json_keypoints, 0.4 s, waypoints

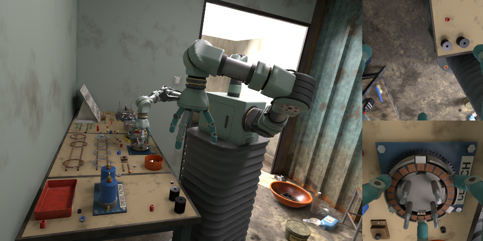R 267 -451 62, 0 2 -100, -64 77 1, 94, tips 0 -56 147, 48 27 147, -47 27 147. L 495 215 343, 0 0 -100, 0 -100 0, 142, tips 0 82 147, 71 -41 147, -71 -41 147. Base. Camera 937 683 550, -63 -73 -24, -77 62 13
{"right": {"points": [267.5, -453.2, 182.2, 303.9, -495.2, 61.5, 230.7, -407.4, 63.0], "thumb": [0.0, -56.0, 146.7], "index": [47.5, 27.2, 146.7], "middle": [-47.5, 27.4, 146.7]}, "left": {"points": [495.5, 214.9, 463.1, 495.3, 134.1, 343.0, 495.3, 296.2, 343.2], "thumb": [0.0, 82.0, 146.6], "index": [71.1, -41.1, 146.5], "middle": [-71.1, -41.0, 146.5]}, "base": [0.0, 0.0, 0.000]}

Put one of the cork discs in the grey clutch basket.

{"right": {"points": [267.9, -451.9, 170.2, 299.5, -489.3, 49.9, 235.1, -413.3, 50.6], "thumb": [0.0, -40.4, 145.3], "index": [25.1, 14.3, 143.5], "middle": [-25.0, 14.5, 143.6]}, "left": {"points": [495.2, 215.7, 463.2, 495.0, 134.7, 343.1, 495.1, 296.8, 343.2]}, "base": [-0.6, -0.4, 0.000]}
